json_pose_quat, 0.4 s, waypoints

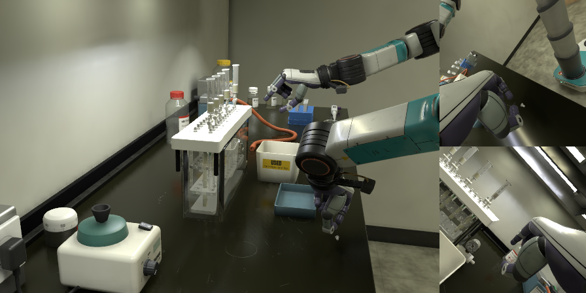R 627 -203 182, 60 -1 -80, 79 17 59, 20, tips 15 20 122, 15 75 123, 6 36 87, -9 31 78, -18 32 70. L 458 208 20, 6 -4 -100, 34 94 -2, 1, tips 17 -33 104, 18 -63 105, 6 -35 85, -9 -31 76, -18 -32 68. Camera 496 1062 441, 21 -93 -29, -97 -23 1
{"right": {"position": [0.627, -0.203, 0.182], "rotation": [0.245, 0.613, 0.724, 0.200], "gripper": 0.020, "thumb": [0.015, 0.020, 0.122], "index": [0.015, 0.075, 0.123], "middle": [0.006, 0.036, 0.087], "ring": [-0.009, 0.031, 0.078], "little": [-0.018, 0.032, 0.070]}, "left": {"position": [0.458, 0.208, 0.020], "rotation": [0.033, 0.171, 0.985, -0.013], "gripper": 0.001, "thumb": [0.017, -0.033, 0.104], "index": [0.018, -0.063, 0.105], "middle": [0.006, -0.035, 0.085], "ring": [-0.009, -0.031, 0.076], "little": [-0.018, -0.032, 0.068]}}

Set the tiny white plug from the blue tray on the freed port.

{"right": {"position": [0.627, -0.206, 0.182], "rotation": [0.243, 0.615, 0.723, 0.196], "index": [0.015, 0.076, 0.123], "little": [-0.018, 0.033, 0.070]}, "left": {"position": [0.456, 0.207, 0.018], "rotation": [0.048, 0.315, 0.948, -0.024], "middle": [0.007, -0.036, 0.087], "ring": [-0.009, -0.031, 0.077], "little": [-0.018, -0.033, 0.070]}}
